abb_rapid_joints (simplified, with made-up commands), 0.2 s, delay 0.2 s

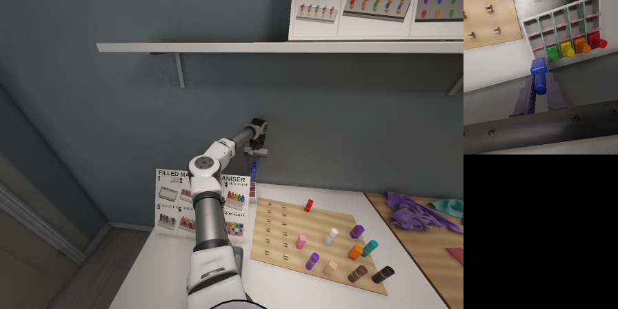R joints -25 95 92 57 85 91 152, 905 -44 198, 1 0 -100, 8 100 0, 17. Torso joints 682. Base. Camera 258 9 712, 82 8 -57, 10 -99 0
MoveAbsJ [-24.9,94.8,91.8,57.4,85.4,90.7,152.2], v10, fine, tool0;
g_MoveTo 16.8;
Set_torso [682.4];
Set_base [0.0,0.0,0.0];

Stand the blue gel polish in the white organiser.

MoveAbsJ [-24.9,93.6,92.4,57.3,85.9,89.6,152.3], v50, fine, tool0;
g_MoveTo 0.0;
Set_base [0.0,-0.2,0.0];
